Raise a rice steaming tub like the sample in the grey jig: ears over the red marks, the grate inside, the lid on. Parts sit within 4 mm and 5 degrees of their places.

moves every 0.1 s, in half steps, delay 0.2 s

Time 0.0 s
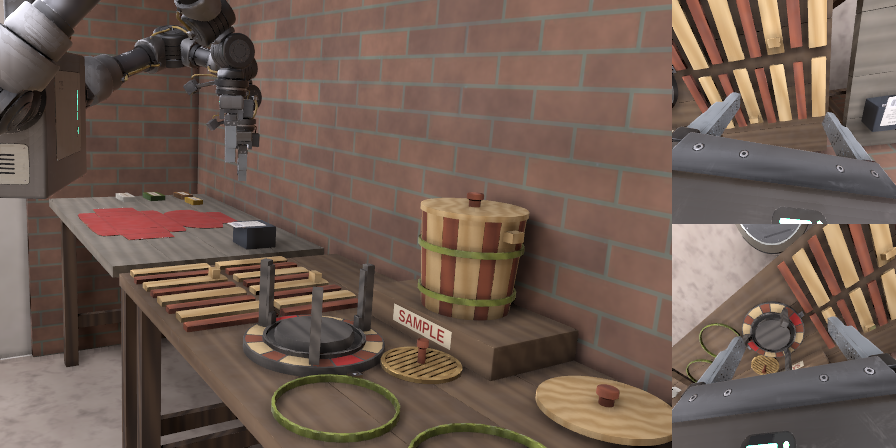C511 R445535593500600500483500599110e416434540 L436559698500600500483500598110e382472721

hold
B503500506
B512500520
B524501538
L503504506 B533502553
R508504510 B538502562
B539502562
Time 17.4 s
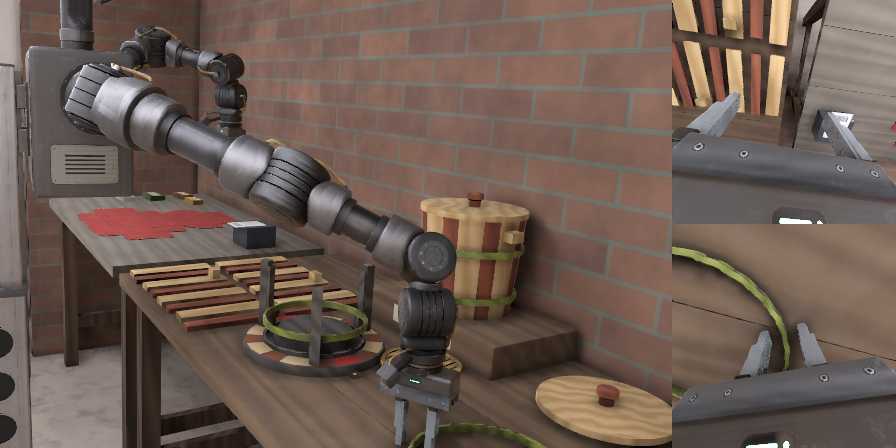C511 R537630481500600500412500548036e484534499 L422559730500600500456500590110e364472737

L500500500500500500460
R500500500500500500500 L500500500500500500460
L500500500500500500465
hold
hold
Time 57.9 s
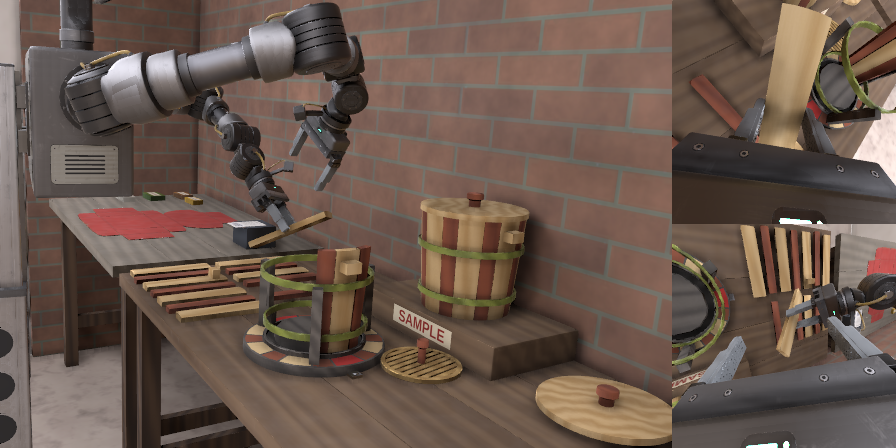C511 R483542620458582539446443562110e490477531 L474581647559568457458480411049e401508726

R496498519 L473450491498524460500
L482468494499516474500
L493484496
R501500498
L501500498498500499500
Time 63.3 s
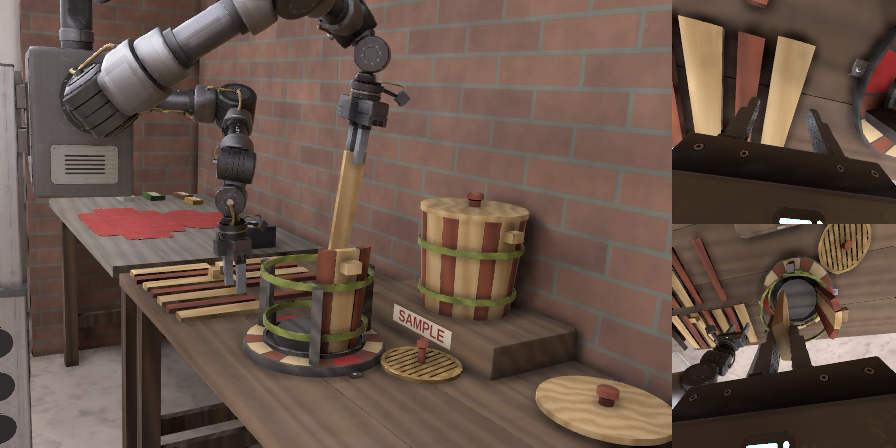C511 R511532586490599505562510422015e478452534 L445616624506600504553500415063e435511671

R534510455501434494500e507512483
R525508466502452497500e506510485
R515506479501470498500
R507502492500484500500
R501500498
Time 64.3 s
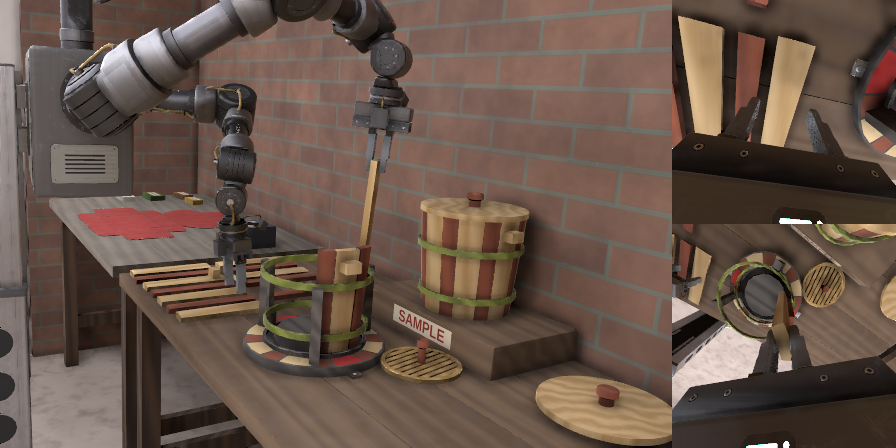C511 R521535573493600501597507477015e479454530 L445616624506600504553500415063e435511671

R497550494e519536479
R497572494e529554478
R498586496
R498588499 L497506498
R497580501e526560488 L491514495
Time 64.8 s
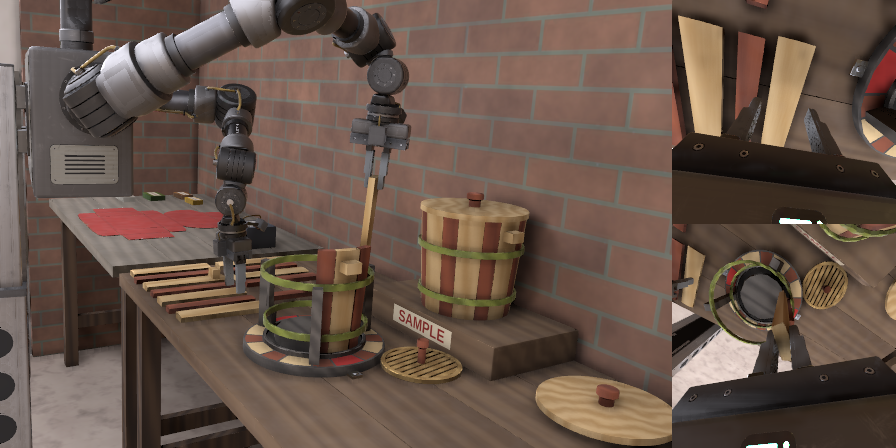C511 R520545572494600502597506477015e483461526 L445616624506600504553500415059e435511671

R497566501 L485526491e499534495
R499554497 L481536489e495554501
R502544497 L479542488e494556499
R502540497e510534494 L482540492e496544491
R501536498e511538493 L486536492e496538491
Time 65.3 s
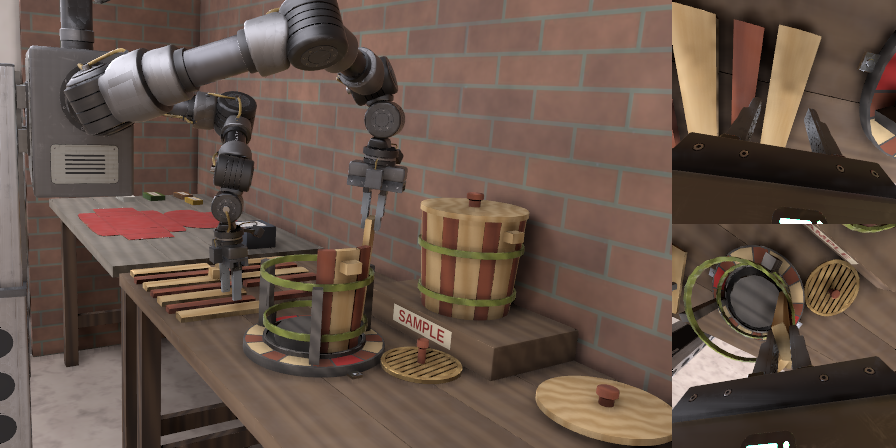C511 R520565572494600502597506477015e489474524 L443621623506600504553500415059e435517670

R499532497e509532493 L492530493e493538496
R499528497 L495520497e492534502
R498522499 L496512500e494524503
R497514501 Le496512502
R497508501
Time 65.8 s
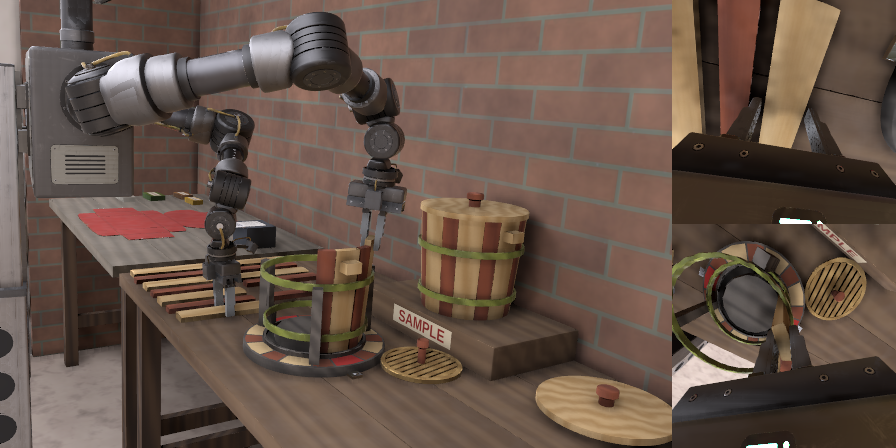C511 R520575571494600502597507477015e491482523 L440629621506600504552500415059e433528670

L500500500
hold
hold
hold
R500498500500500500540 L500500500500500500460
R500498500500500500540 L500500500500500500460
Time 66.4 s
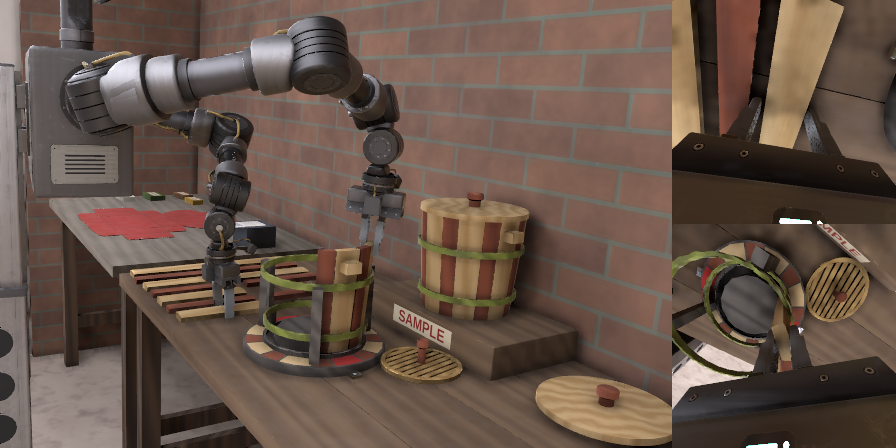C511 R520577571494600502597507477015e491484523 L439630621506600504552500415059e433529670

R500498500500500500540 L500500500500500500460
R500498500500500500540 L500498500500500500460
R500498500500500500540 L500498500500500500490
R500496500500500500540 L500500500500500500490
R499484502500500500534 L500498500500500500490
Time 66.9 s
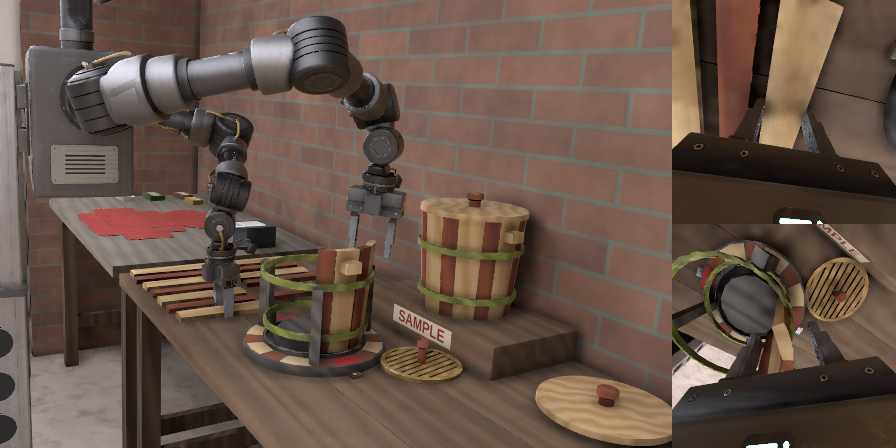C511 R520576571494600502597507477068e491483523 L439630621506600504552500415049e433529670

R494466506502502501500 L497494501
R484446523504506505500 L497484501
R471432541508512510500 L499470502
R456428567513518517500 L500446507499504497500
R445428581516522521500 L502426515496510495500
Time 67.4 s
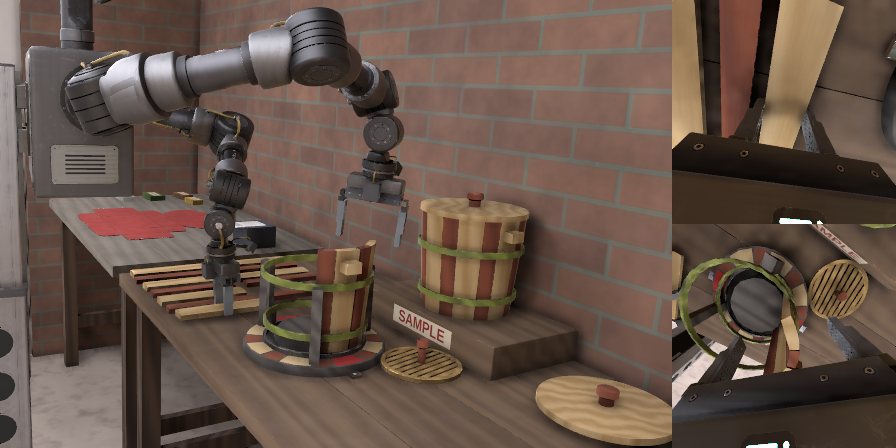C511 R518568574492600504596509474110e490480523 L439628621506600504553500415049e433528670

R439430592516524524500 L513416522493524489500
R437432595517524526500 L525414529488536481500
R433442597516524528500 L534418532483548474500
R431450601515524530500 L541420536482556468500
R430464607515522530500 L545424538483558462500
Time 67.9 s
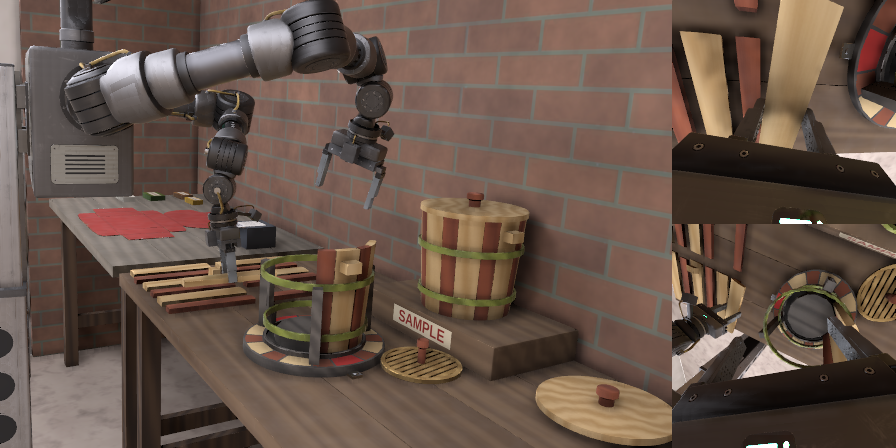C511 R504550596475594522585532458110e489476527 L443608626516598495534489406049e432514681

R430474610515522530500e509530531 L546424536486558457500
R433480602513520529500 L546422536490556454500
R438482589511518528500e507522520 L544420535494554452500e408496604
R454488566508514521500e507534523 L544420535496552449500e403506594
R471492541506508513500 L542422534498550445500e406514584
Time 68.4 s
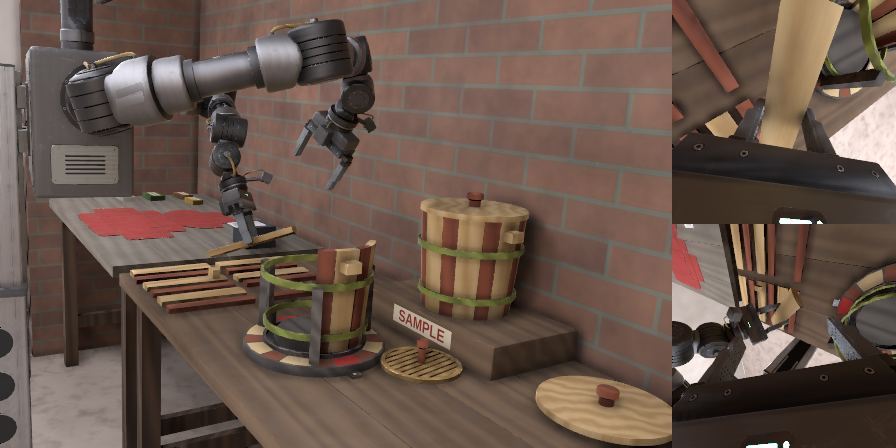C511 R486542623458582539564557449110e491482535 L455588635540586468477476406049e415507712

R489498519 L541426533499544446500
L537432531501538452500
L526450522501526463500
L515470514502516478500
L507486504502508489500
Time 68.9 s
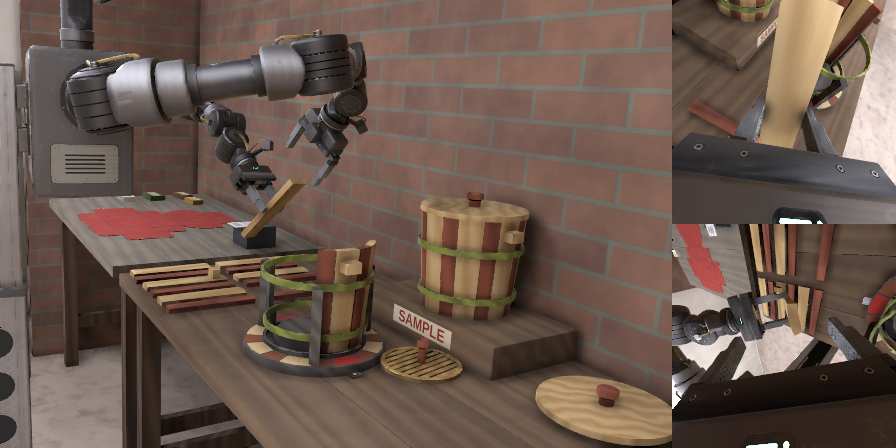C511 R481540631453577544556564448110e493486539 L465569644557563447435495424049e393509731

hold
hold
hold
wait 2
R495506504500500500460
R490514508500500500460 L500500500
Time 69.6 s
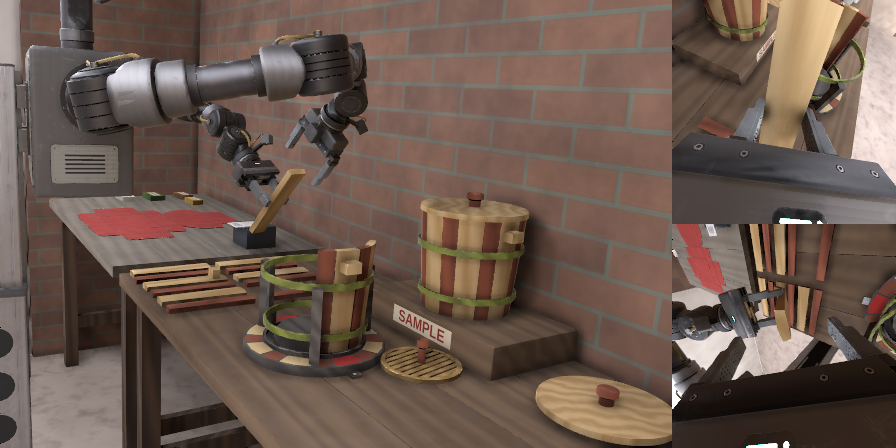C511 R481540631453577544556564448110e493486539 L466566645559559445431500427049e390510733

R481526517500500500460
R477534523500502500460
R478534522500500500460
R482526515500500500460
R490514508500500500460
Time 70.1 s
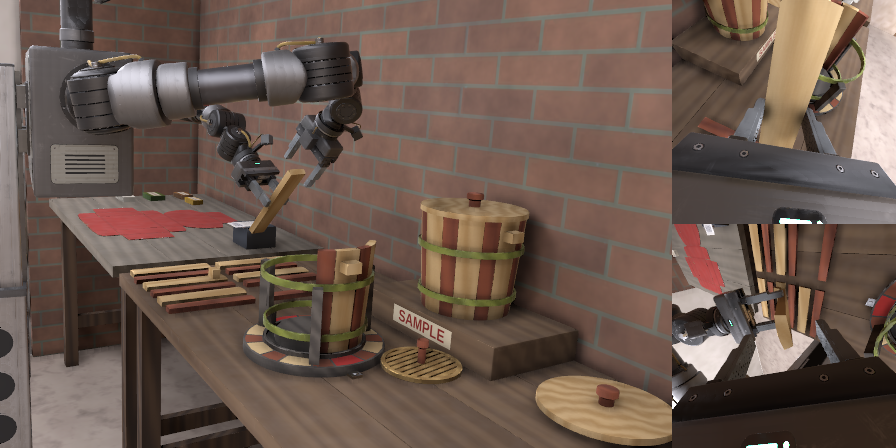C511 R478545634454577544556564447074e493490541 L466566645559559445431500427049e390510733

R495504504500500500460
R497500501500500500469
R498500499
hold
hold
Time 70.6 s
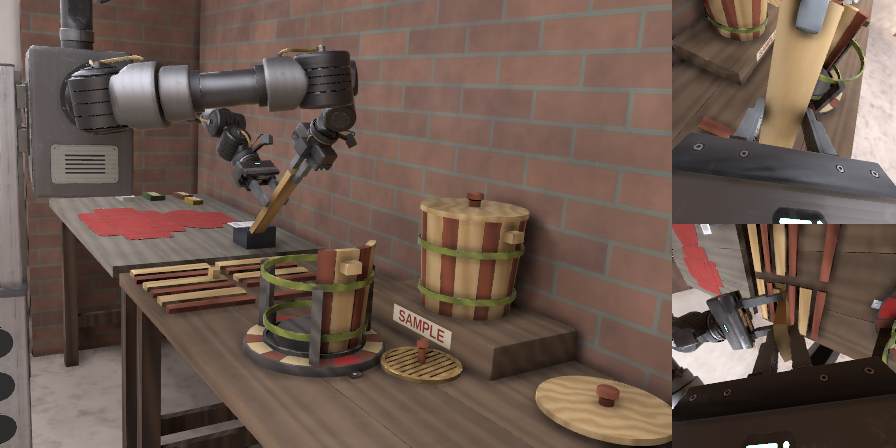C511 R475549636454577544556564447016e493492543 L466566645559559445431500427049e390511733

hold
L499498502498498499514
hold
L496498502500500500500
hold
hold
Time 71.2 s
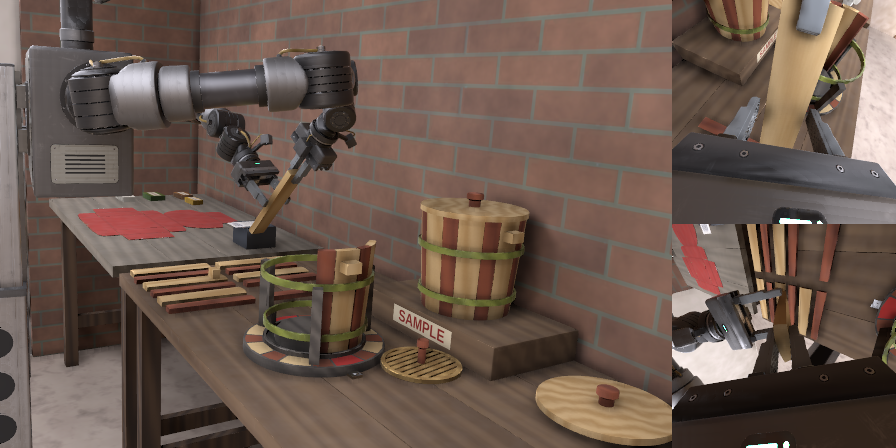C511 R475549636454577544556564447016e493492543 L466566645559559445432500427063e389511733

R501498498501500498500 L496498502
R501494491501494494500 L485490510499498502500
R501486479503486488500 L472488516500492507500
R500476456504474477500 L459506511500482519500
R501466436506462466500 L452532499501470533500
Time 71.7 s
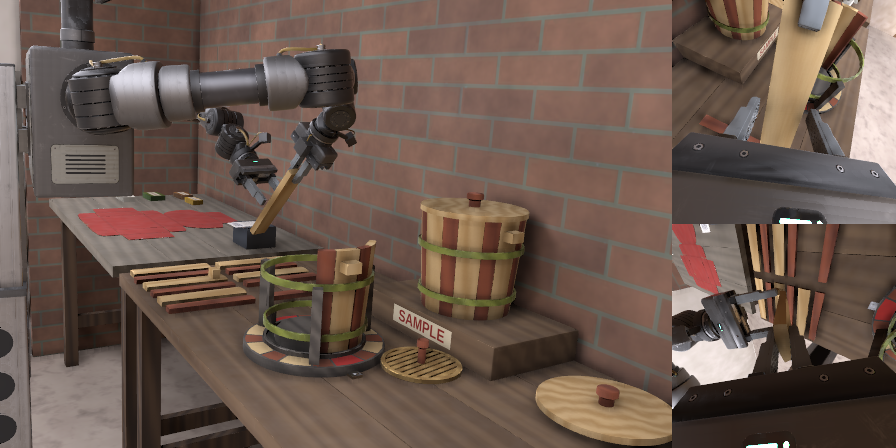C511 R476549635455578543559562449016e493492543 L464565647559559445432499426063e388510734

R504458419507452457500 L450560482501458545500
R508458412508444456500 L452576471503448550500e601464435
R508460407505440456500 L449586468505440550500e624462404
R508464407504438458500 L448588469507436546500e633462377
R507472409502438462500 L449584472510434538500
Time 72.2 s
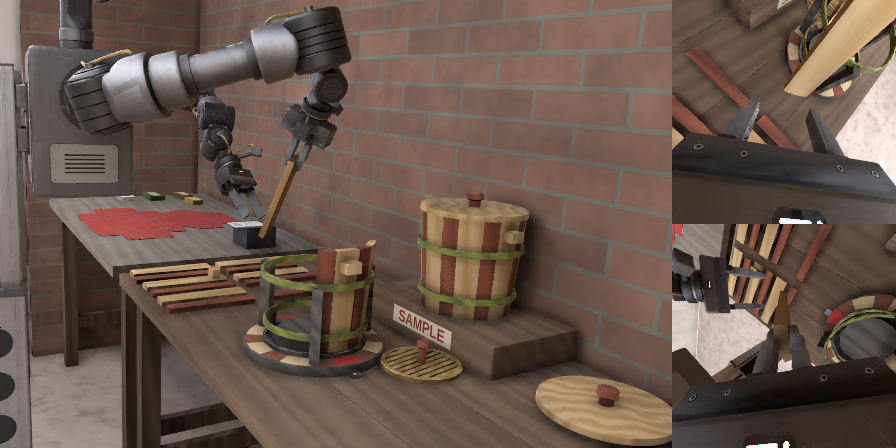C511 R476539617468589532591538483016e490477533 L451578644550579466465482408063e398503728

R507476409500438465500 L448582474514432536500
R508484407498436468500 L448580474515432530500
R510490404497434470500e468460439 L450582475517432526500
R512494400496432472500e462458435 L458580477517442519500
R516494398495430474500e456460432 L468576483513456513500
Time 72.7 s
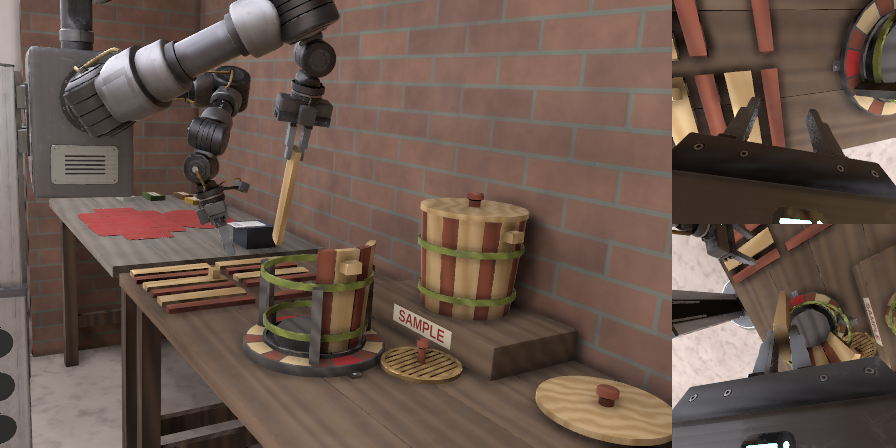C511 R478533593485597519592507538016e483464518 L438600637533594500528490404063e428499691

R516498398494430475500e457470431 L480558491508476507500
R519500397494430478500e462486426 L489540498
R520506400494432483500e469504426 L497520501500498500500
R521510406494438487500e467504434
R519510428495454492500e472502453 L501500498
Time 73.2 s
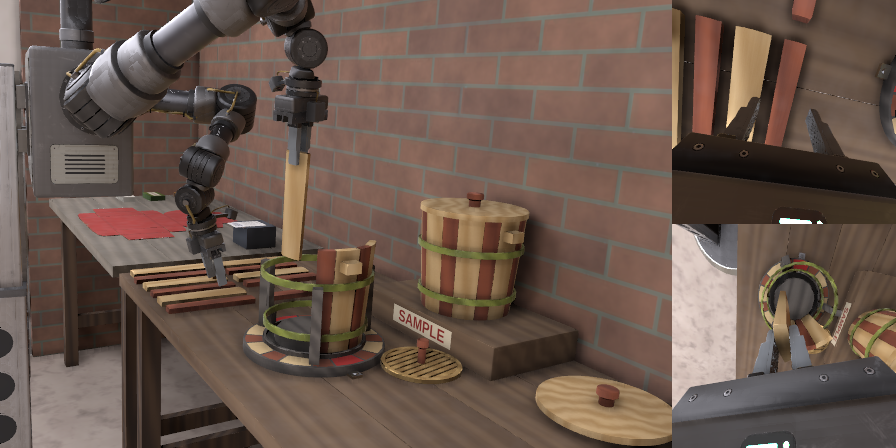C511 R483533565498599510552492585016e473456500 L432615635523596515553501415063e436511669

R512506456496470495500
R505504480498484496500
hold
hold
hold
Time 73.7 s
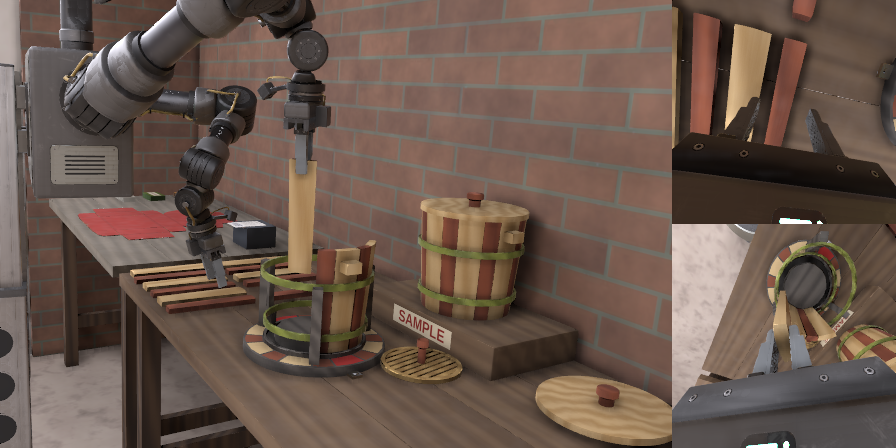C511 R486535552501600507523493597016e467458488 L433615634523596515553500415063e436512669

R503504499 L500500500500500500483
R504514500
R506532501
R506552501
R506572501
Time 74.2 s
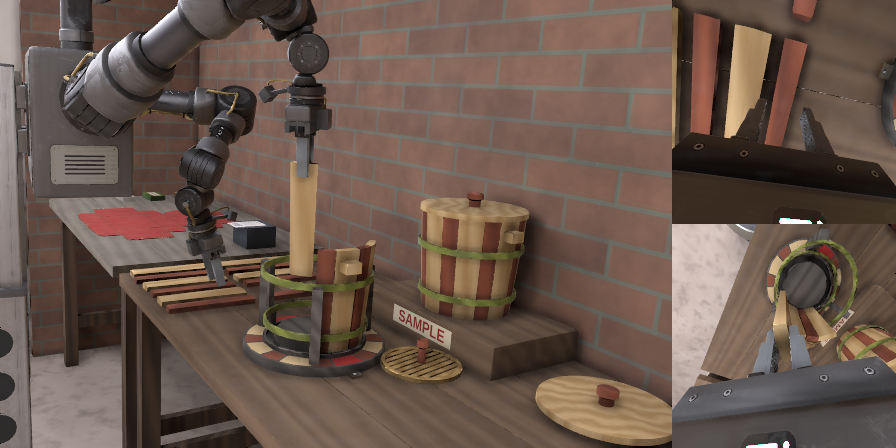C511 R487537552502600507523493597015e468459488 L433615634524596515553500415046e436512669

R504584500e528538507
R502586501e527538509 L498504499
R500582500e528548507 L497512498
R500568500e527556502 L493526496
R501556498 L491536495
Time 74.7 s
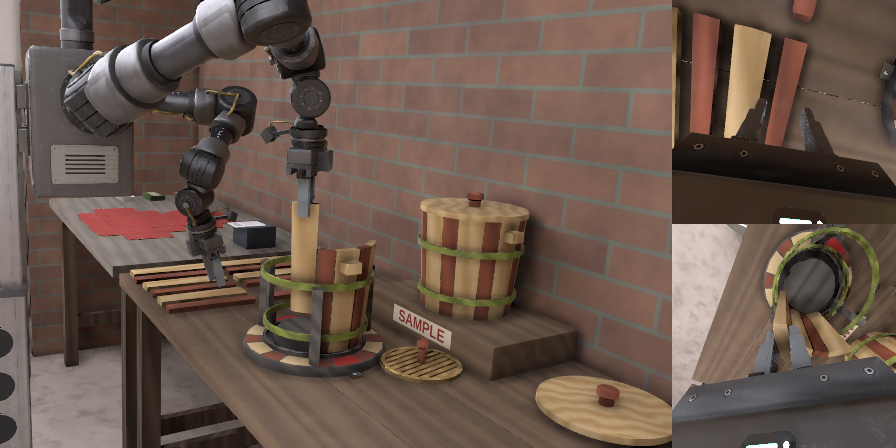C511 R488557552501600507523493597015e474467490 L432616634523596515553500415046e436513669

R501544498 L491542495
R499538497 L491544495e493550500
R501534498 L493538496e491550511
R501534498e511528502 L496528500e490544513
R500530500e510532499 L498518499
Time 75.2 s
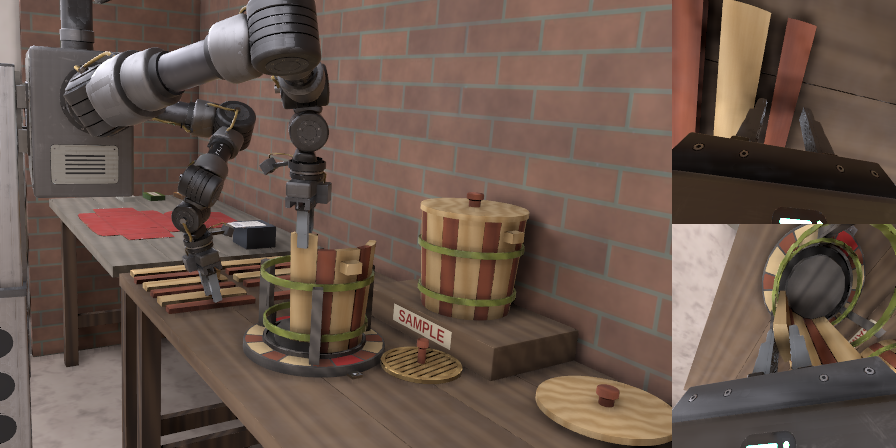C511 R488571551502600507523493597015e479478491 L431626633523596515553500415046e435522668

R500524500e507528500 L498512499
R501514498e503514502
R500506500e502506501
hold
L500500500
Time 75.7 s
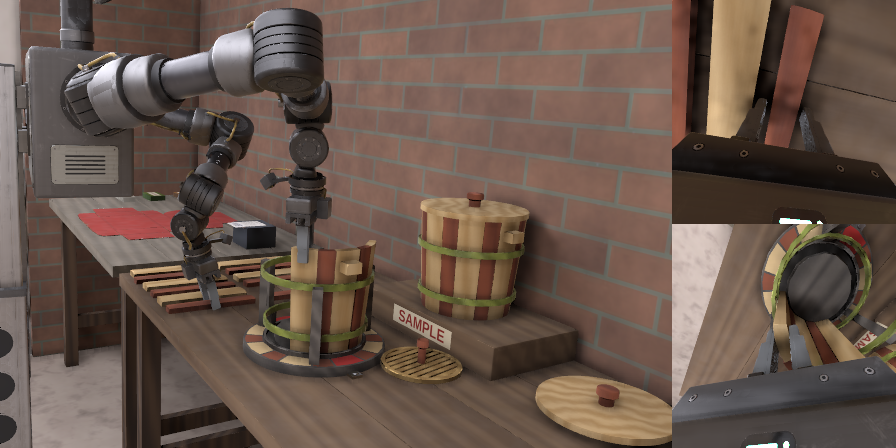C511 R489577551501600507523493597016e481484491 L430630633523596515553500415046e433529669

R500502500
hold
R500502500500500500540 L500500500500500500460
R500500500500502500540 L500500500500500500460
R500500500500502500540 L500500500500500500460
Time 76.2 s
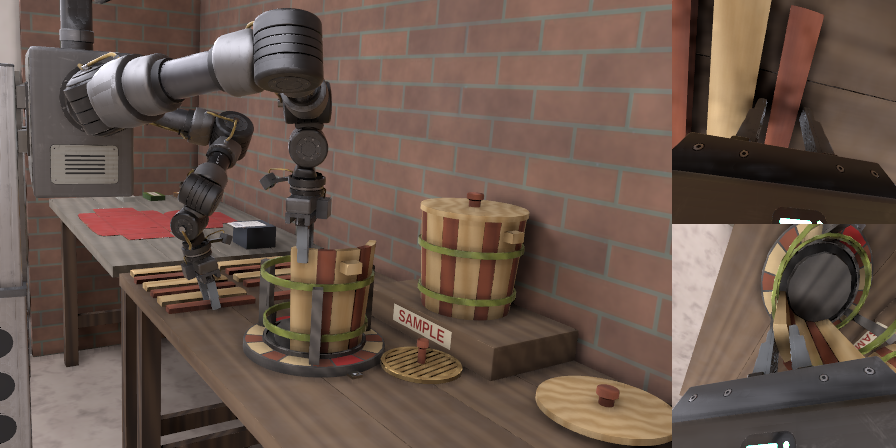C511 R488577551502600507523493597015e481484491 L430630633524596515553500415046e433529669

R500498500500500500540 L500500500500500500460
R500498500500498500540
R500498500500500500540
R499496502500500500540
R498482503500502500533 L500498500
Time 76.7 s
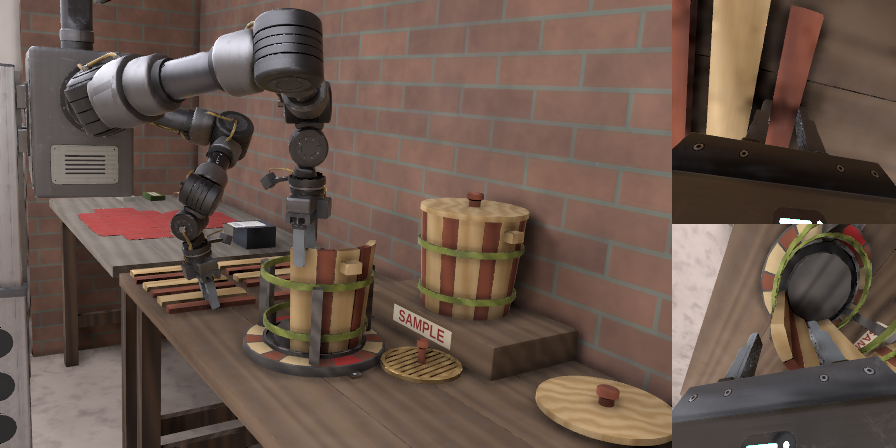C511 R489577551502600507523493597070e481484491 L430630633524596515553500415032e433529669

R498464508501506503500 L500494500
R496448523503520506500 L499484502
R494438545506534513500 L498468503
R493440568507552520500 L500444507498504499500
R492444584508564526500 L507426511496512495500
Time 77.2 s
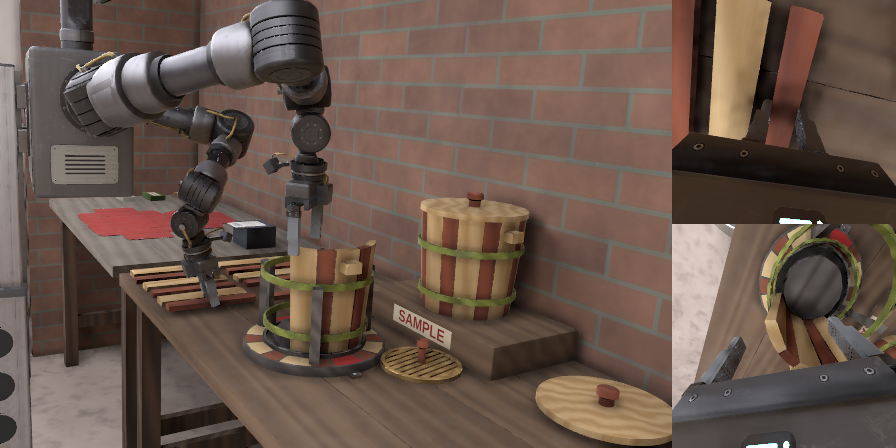C511 R488568555499600508533492594110e481481491 L430627633523596515553500415032e433527669

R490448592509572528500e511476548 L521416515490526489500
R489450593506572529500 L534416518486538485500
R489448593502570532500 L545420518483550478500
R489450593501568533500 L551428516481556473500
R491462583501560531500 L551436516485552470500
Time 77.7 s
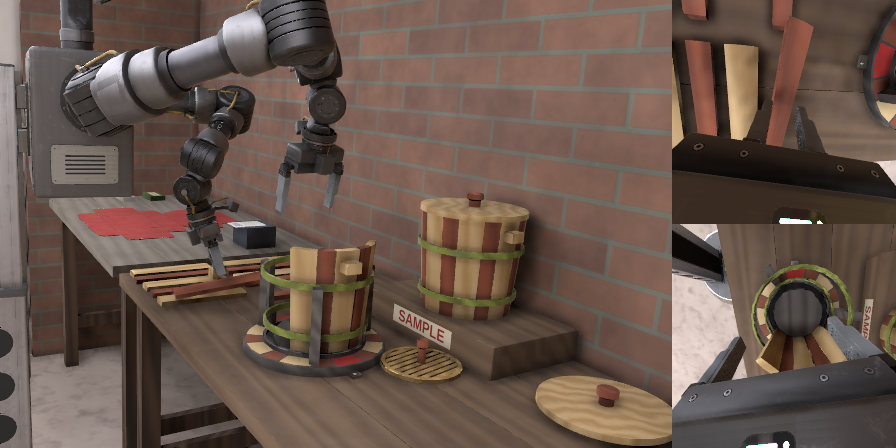C511 R486554577484597519581502559110e483474502 L435608636533594501533490406024e433512681

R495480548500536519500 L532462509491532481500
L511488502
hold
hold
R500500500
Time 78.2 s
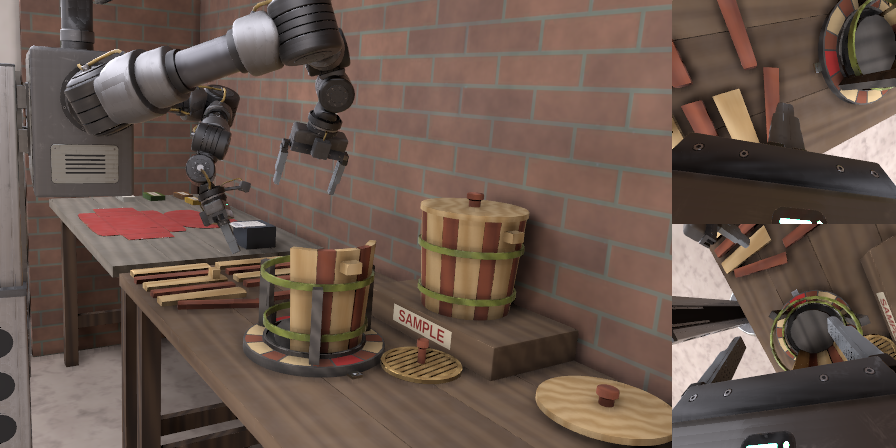C511 R485548590475593526594517528110e486474511 L443597639545587481501478402000e418511709

hold
L499502502500500500540
L497506498504496505540
R500500496 L495516492508490510540
L491536488515482518540
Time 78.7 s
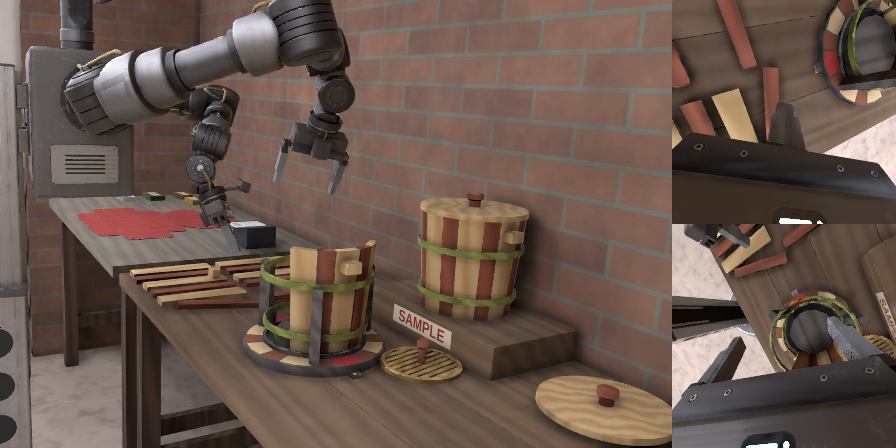C511 R485548590475593527594517529110e486474511 L443598638545587482502478402006e417511709

L488554486522476525534
L488560488522474525500
L492560490518478520500
L493550496512488512500
L496534500
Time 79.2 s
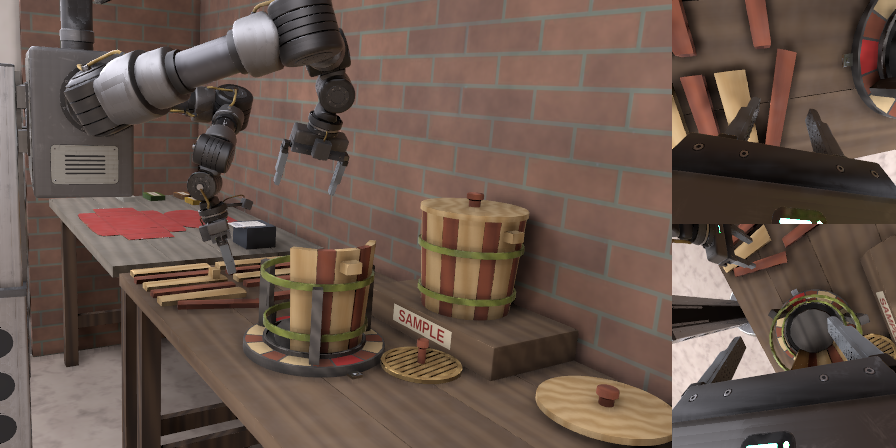C511 R485548590475593527594517529110e486474510 L441609635530595503522496403062e430511688

L499516502
hold
hold
hold
hold
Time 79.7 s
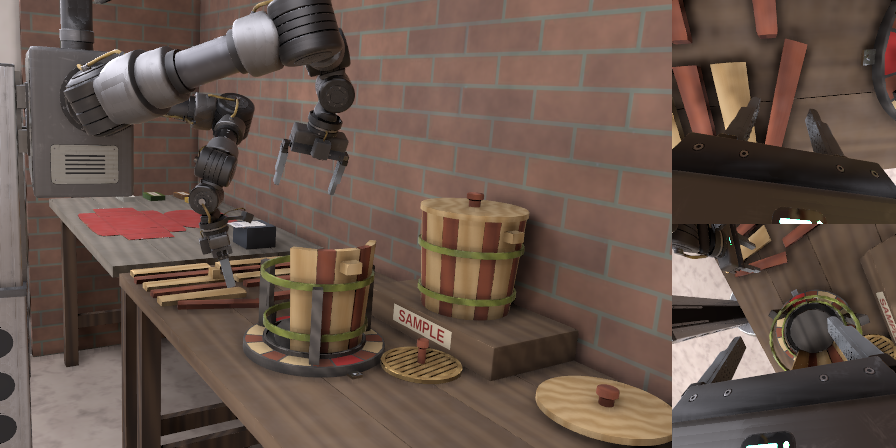C511 R485548590475593527594517529110e486474511 L440615635527596507525500403062e432517681

L497502501500500500484
L497506501
L494518499
L493532496
L489544496
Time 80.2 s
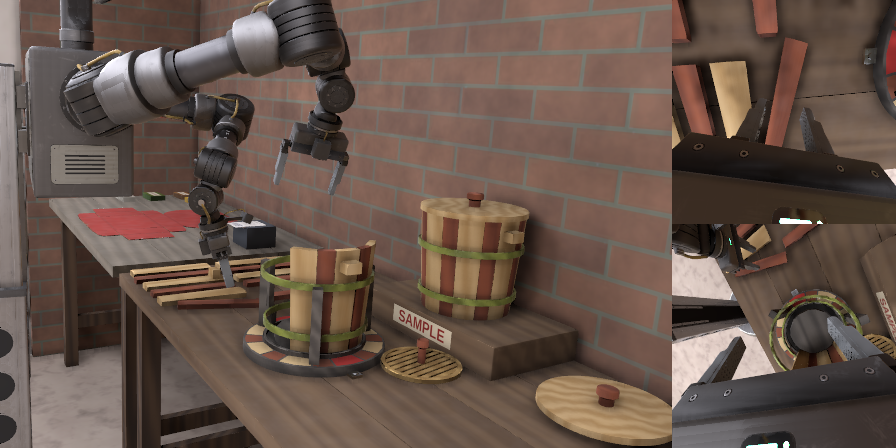C511 R485548590475593527594517529110e486474510 L440616635527596507525500403046e432517681

L488546497e496536491
L491542499
L495534497
L497524498
L498514499
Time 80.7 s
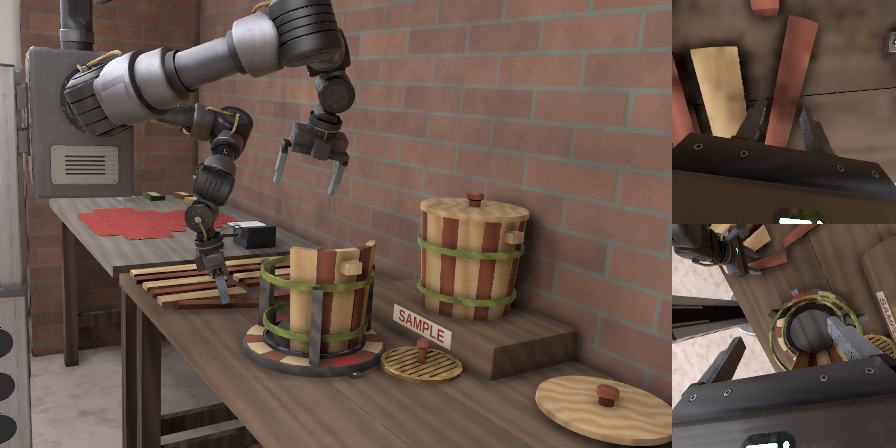C511 R485548590475593527594517529110e486474510 L438627634527596507525500403046e431526680

hold
hold
hold
L500500500500498500460
R500498500 L500500500500498500460
L500500500500500500460
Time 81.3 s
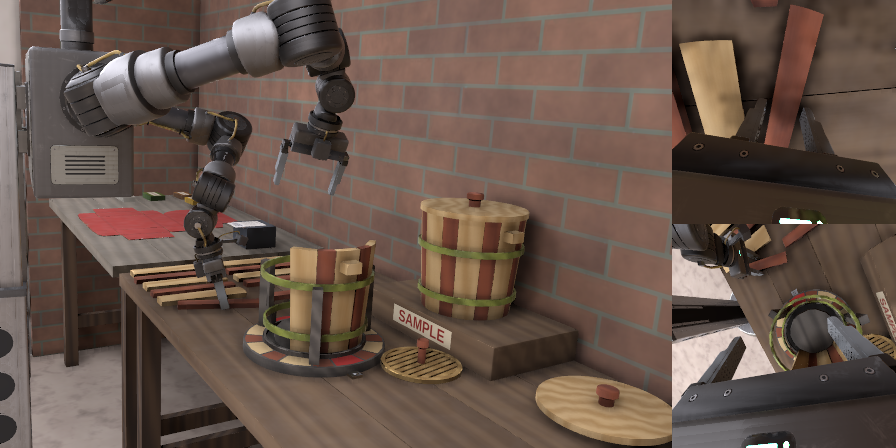C511 R485548590475593527594517529110e486474510 L437630634527596507525500403046e430529680

R500498500500502500500 L499500502500502500460
R498498503498508503500 L499500502500500500467
R499498506496518507500
R497494512492534514500 L500498500
R499490518487550518500 L500494500
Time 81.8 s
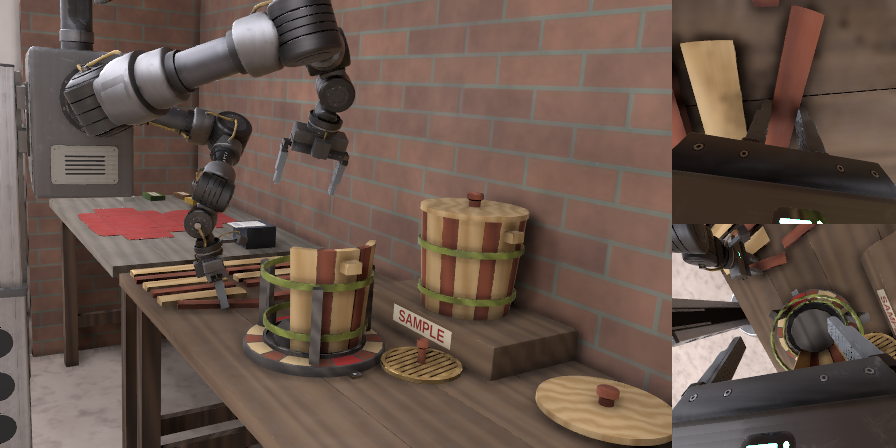C511 R485547590475593527595519525110e486474510 L437630634527596507526500403032e430529680

R498486522484560523500 L500482500
R497486524483566525500 L499468502500502500500
R496486526483568525500 L501444505497506498500
R495486525482568527500e505502512 L506422510494510494500
R495486525482568527500 L519410516489522487500
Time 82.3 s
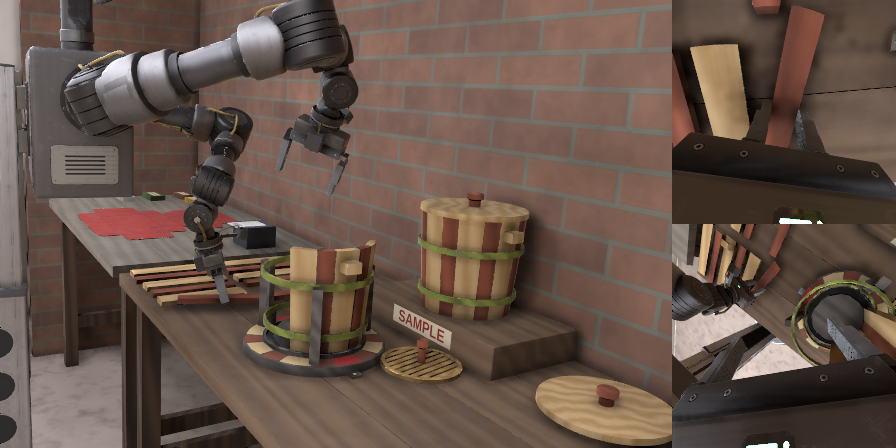C511 R484544595472591529590536474110e487476514 L437625634527596506525500403032e431526680

R496484526481568528500 L532406517484536479500
R496484526479566527500 L545408518481548470500
R496486526479564527500 L551412516477552463500
R496486526479564527500 L556410519479554457500e370516653
R496484526478566529500 L558406520480554451500e359530633
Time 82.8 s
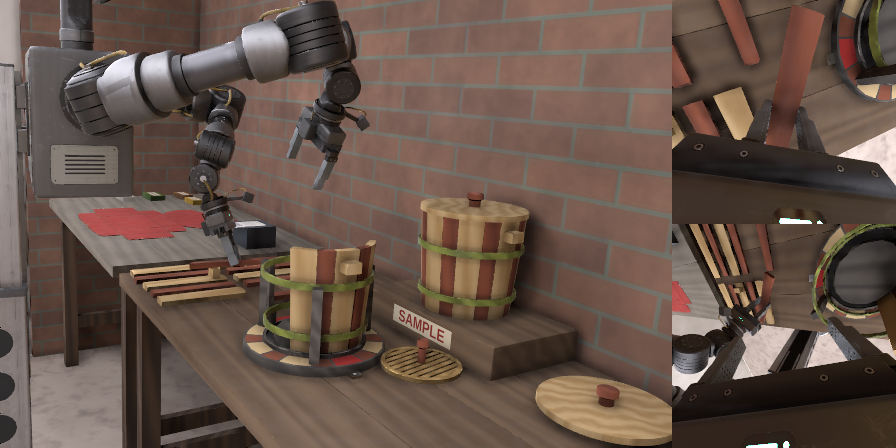C511 R484541601468589532547544424110e489477518 L445602638542590485495486401032e423512701

R497484524478566529500 L558404520483550446500e364540603
R497486524477566531500 L558402520486546441500e380540578
R497488524477564531500 L553408520488538442500
R497490524477564531500 L547418519490532446500
R497496524477564531500 L535440516492524458500
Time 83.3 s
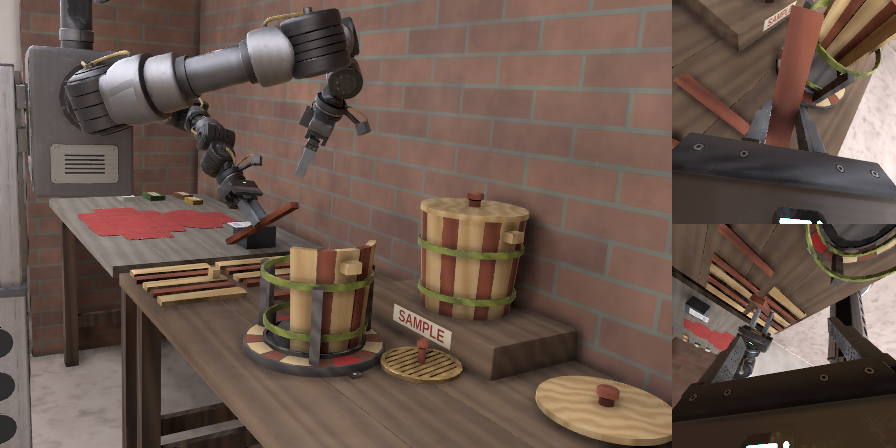C511 R483537608464587535484531406110e490479523 L459577643561561450445487417032e391518732

R498500527474564531500 L523462509496514472500
R498504527473564533500e506514522 L511482504496506486500
R498506527473562533500 L504494500
R496506526473562533500e503512518
R495506527473562533500e501506517
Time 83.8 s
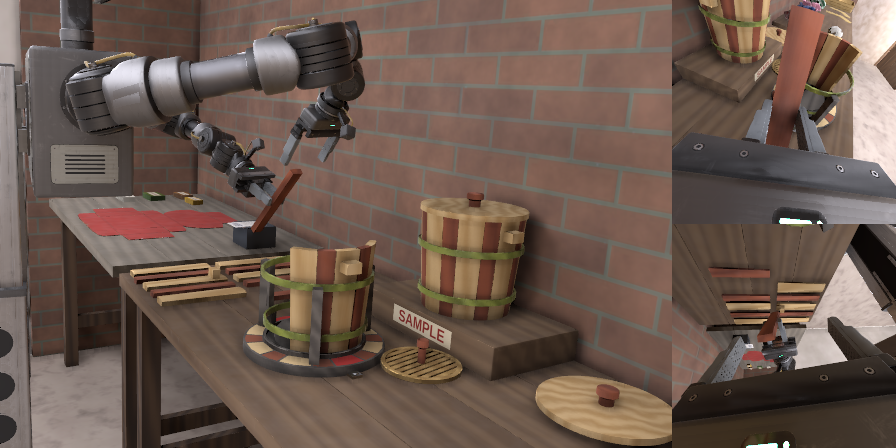C511 R482536615460584538430499429110e492483528 L466565646567541437432500427032e380523736

R495506527473562533500e502510520
R495506527472562535500e504516521
R498508527472560535500e506526522
R498506527471560534500e505524524
R496508526470560536500e504522521
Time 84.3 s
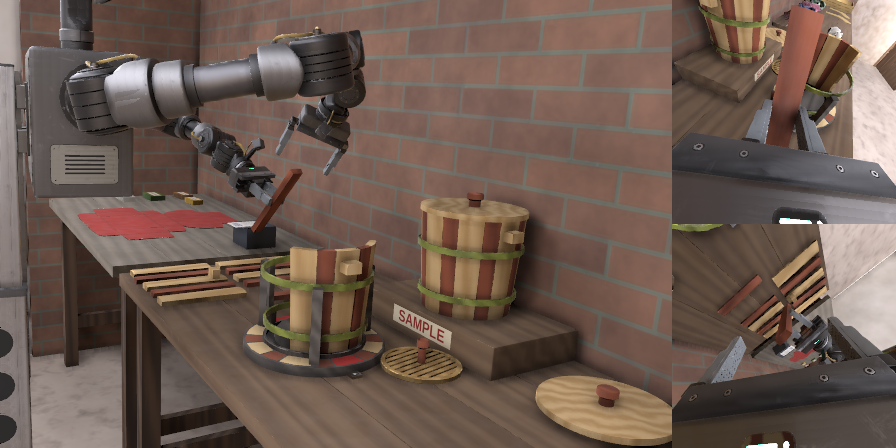C511 R481538623457581541410461481110e493486533 L466565645567541438432500427032e380523736

R498506527470558536500e501508517
R496506526473554533500e499508521
R497504524475550530500e500514519
R497504517480538523500
R498502511486524515500
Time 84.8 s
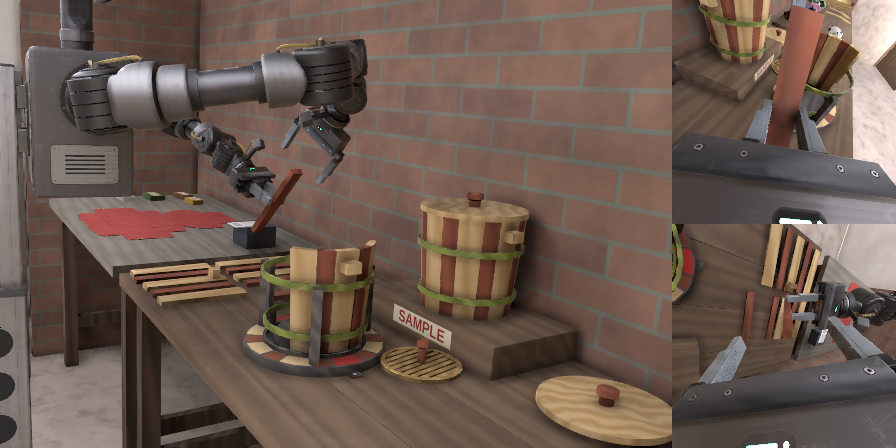C511 R481540629454578543431438537110e493490539 L466566645567541438432500427032e380523736

R500502504493512508500
hold
hold
hold
hold
R495506504503500499460
